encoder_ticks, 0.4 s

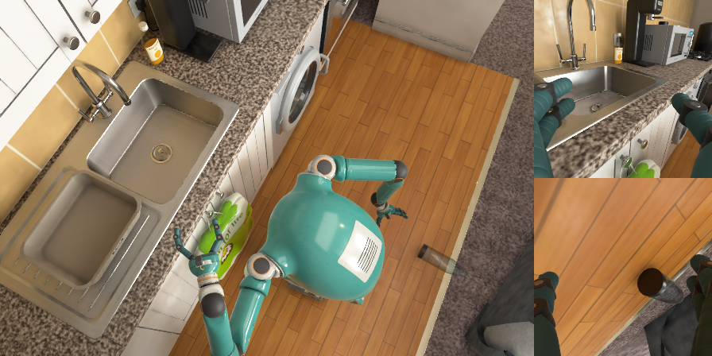R joints -31 32 -17 93 -163 36 -25, -246 -380 145, -49 -3 -87, -66 -64 39, 126, tips 0 -75 146, 12 74 147, -12 74 147. L joints 144 131 -21 113 -35 57 -82, 362 253 1058, 67 -74 0, -74 -67 0, 99, tips 0 59 146, 12 -58 146, -12 -58 147. Torso joints 18. Camera -32 446 2315, 20 -32 -93, -89 -45 -4
1696,2418,1851,3102,191,2463,1767,126,0,-75,146,12,74,147,-12,74,147,3688,3537,1809,3334,1650,2697,1110,99,0,59,146,12,-58,146,-12,-58,147,18

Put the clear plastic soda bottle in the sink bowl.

1689,2268,1932,2967,188,2363,1771,126,0,-75,146,12,74,147,-12,74,147,3688,3536,1810,3333,1649,2698,1111,100,0,59,146,12,-58,146,-12,-58,147,17
